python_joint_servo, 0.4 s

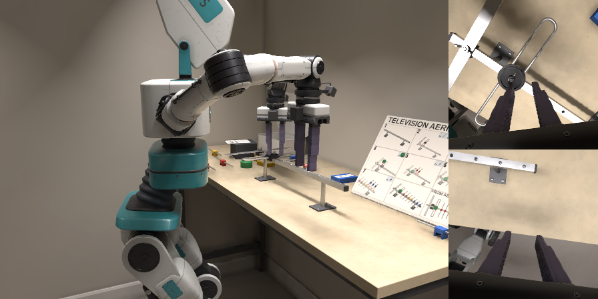R joints 137 59 -123 111 -66 90 25, 400 -299 180, 0 0 -100, 35 -94 0, 46. L joints 114 32 -103 112 108 -82 141, 392 105 127, 1 0 -100, 90 -43 1, 33. Torso joints 309. Base. Camera 119 -1351 452, 5 98 -21, 100 -6 -1
right.servo_j([2.385, 1.038, -2.154, 1.944, -1.158, 1.572, 0.429])
right.gripper.move(0.046)
left.servo_j([1.983, 0.564, -1.803, 1.960, 1.885, -1.437, 2.459])
left.gripper.move(0.033)
torso.move(0.309)
base.move(0.000, 0.000, 0.000)

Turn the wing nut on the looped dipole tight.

right.servo_j([2.385, 1.040, -2.155, 1.944, -1.159, 1.572, 0.428])
left.servo_j([1.990, 0.664, -1.814, 1.999, 1.881, -1.460, 2.457])
left.gripper.move(0.034)
